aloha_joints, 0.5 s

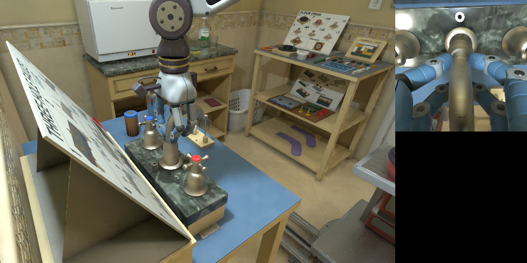R joints 36 37 81 0 62 54, 796 -380 162, -1 0 -100, 0 -100 0, 14, tips 19 -15 145, 18 15 146, -18 4 146, -18 -5 145. Torso joints 404. Base. Camera 1054 41 467, -52 -68 -52, -81 59 3
[0.636, 0.652, 1.413, -0.005, 1.084, 0.937, 0.11, 0.019, -0.015, 0.145, 0.018, 0.015, 0.146, -0.018, 0.004, 0.146, -0.018, -0.005, 0.145, 0.404, 0.000, 0.000, 0.000]

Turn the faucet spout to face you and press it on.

[0.637, 0.647, 1.414, -0.002, 1.087, 0.933, 0.14, 0.019, -0.017, 0.145, 0.018, 0.016, 0.145, -0.018, 0.005, 0.146, -0.018, -0.006, 0.145, 0.404, 0.000, 0.000, 0.000]
